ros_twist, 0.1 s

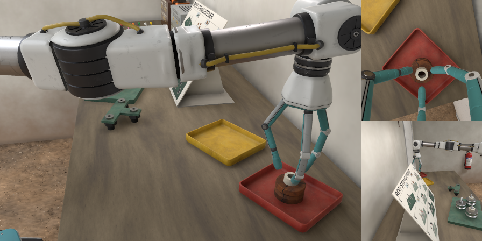R 584 -689 68, 0 0 -100, 27 -96 0, 43, tips 0 -28 200, 24 14 200, -25 14 200. Base. Camera 72 -1002 465, 53 71 -46, 80 -60 0

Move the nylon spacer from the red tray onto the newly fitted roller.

twist: {linear: {x: 0.002, y: -0.003, z: -0.029}, angular: {x: 0.00, y: 0.00, z: 0.00}}
gripper: {position: 0.031}
thumb: {thumb_x: 0.000, thumb_y: 0.000, thumb_z: 0.000}
index: {index_x: 0.000, index_y: 0.000, index_z: 0.000}
middle: {middle_x: 0.000, middle_y: 0.000, middle_z: 0.000}
cmd_vel: {linear: {x: 0.000, y: 0.000}, angular: {z: 0.00}}
